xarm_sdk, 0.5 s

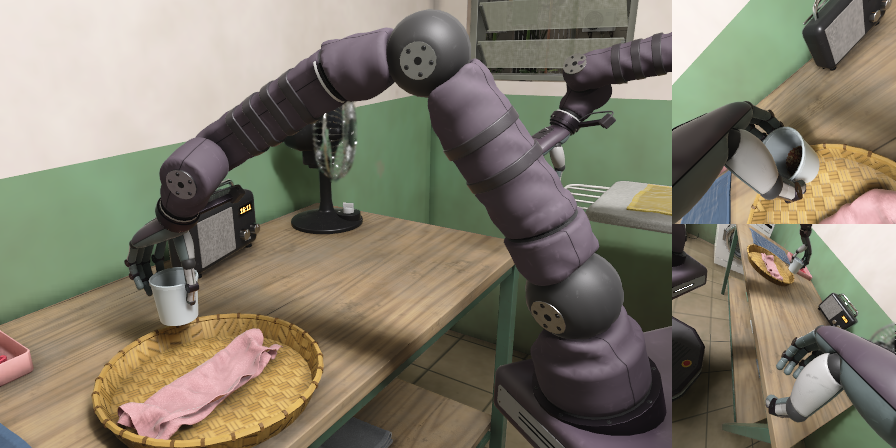R 519 -101 992, 0 0 -100, 7 100 0, 40, tips 15 14 140, 21 69 141, 4 69 140, -13 70 136, -27 73 121. L 432 684 941, 0 1 -100, -84 -55 0, 65, tips 15 -3 140, 21 -83 141, 4 -82 141, -12 -78 136, -27 -80 121. Camera -461 670 1339, 90 -28 -32, -30 -95 -3
right.set_servo_cartesian([518.7, -101.1, 992.2, -179.8, -0.1, 176.2])
right.set_gripper_position(299)
right.move_thumb(14.9, 14.2, 139.8)
right.move_index(20.9, 69.4, 140.7)
right.move_middle(4.1, 69.4, 140.3)
right.move_ring(-12.6, 69.9, 135.7)
right.move_little(-27.2, 72.8, 120.9)
left.set_servo_cartesian([431.8, 683.9, 941.1, -179.7, 0.2, -56.8])
left.set_gripper_position(485)
left.move_thumb(15.1, -2.7, 140.1)
left.move_index(21.3, -83.4, 140.6)
left.move_middle(3.7, -82.4, 140.6)
left.move_ring(-12.4, -77.8, 135.7)
left.move_little(-27.3, -80.2, 120.7)

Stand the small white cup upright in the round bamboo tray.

right.set_servo_cartesian([519.1, -100.8, 992.0, -179.8, -0.1, 176.2])
right.set_gripper_position(297)
right.move_thumb(14.7, 13.4, 139.6)
right.move_index(20.9, 70.0, 140.0)
right.move_middle(3.6, 69.3, 140.2)
right.move_ring(-12.5, 70.6, 136.1)
right.move_little(-27.2, 72.3, 120.8)
left.set_servo_cartesian([393.6, 701.1, 884.4, -180.0, 0.2, -56.8])
left.set_gripper_position(374)
left.move_thumb(16.1, -12.7, 139.1)
left.move_index(20.3, -77.4, 139.6)
left.move_middle(3.7, -78.7, 140.1)
left.move_ring(-12.5, -78.1, 135.6)
left.move_little(-27.3, -80.1, 120.8)
